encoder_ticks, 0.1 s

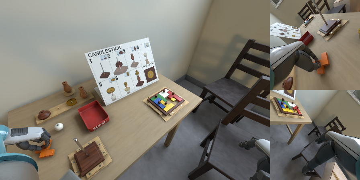R joints 33 25 -18 142 22 -115 33, 439 -201 121, 0 0 -100, 100 5 0, 96, tips 15 -12 123, 21 106 124, 4 106 125. L joints 78 141 -118 128 136 -25 -87, 159 463 31, 0 0 -100, -91 41 0, 2, tips 15 -33 124, 16 -57 125, 7 -43 72. Torso joints 215. Base. Head 30 42. Camera 180 41 515, 64 37 -67, 50 -87 0
2423,2338,1844,3663,2294,737,2422,96,15,-12,123,21,106,124,4,106,125,2940,3652,702,3502,3592,1763,1061,2,15,-33,124,16,-57,125,7,-43,72,215,0,0,2048,2387,2530

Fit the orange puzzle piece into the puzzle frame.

2423,2338,1844,3663,2295,737,2421,96,15,-12,123,21,106,124,4,106,125,2931,3661,718,3510,3594,1756,1067,0,15,-42,121,18,-49,122,7,-43,69,215,0,0,2048,2387,2530
